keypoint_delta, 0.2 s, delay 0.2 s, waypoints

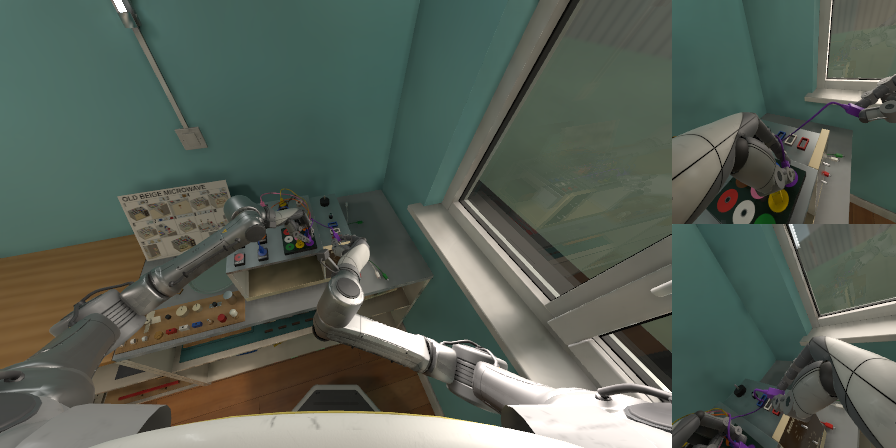R 11 520 395, -43 50 75, 86 -1 50, 1, tips 16 38 134, 17 61 135, 7 48 69, -11 46 61. L -94 592 461, 44 88 -19, -50 6 -86, 0, tips 17 -42 133, 18 -63 135, 7 -48 68, -11 -47 60. Base. Head 0 49. Camera 1636, 0 75 66, 100 0 0

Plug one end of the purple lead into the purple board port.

R500500501503501503495501498t501509498i501492497m500500499r500500499 L499508501500499497500499497t503472487i504529486m500500500r500501500 B500500500 E499500
